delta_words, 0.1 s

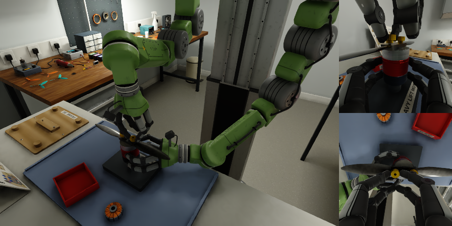R -102 387 468, 3 100 7, -88 -1 47, 18, tips 18 -17 147, 18 17 147, -18 7 143, -18 -7 143. L -121 463 464, -100 0 5, 5 0 100, 49, tips 18 32 146, 18 -33 146, -18 -34 146, -18 33 146. Base. Camera 549, 0 56 83, 100 0 0

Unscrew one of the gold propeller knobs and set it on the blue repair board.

R right 6 near 5 cw 27 open 3t500499500i500501500m500502500r500498500 L right 1 tipaway 0 close 15t500466486i500547478m500548478r500454480 B500500500
